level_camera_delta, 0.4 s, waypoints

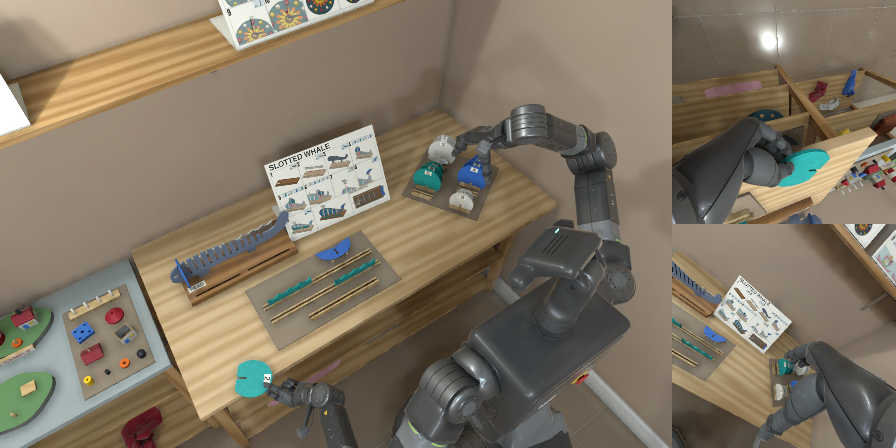R 305 843 838, 0 100 0, -52 0 85, 96, tips 15 -12 123, 21 106 124, 4 106 125, -13 107 122, -28 104 102. L -261 1357 461, -91 0 42, 0 -100 0, 1, tips 15 -38 125, 23 -55 125, 5 -54 126, -10 -40 61, -21 -40 55. Base. Camera 1360, -4 79 62, 100 4 0

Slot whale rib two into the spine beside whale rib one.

R500500500500500500500 L500494500500500500499t502483494i498507497m500509495r500499497l500500498 B500500501
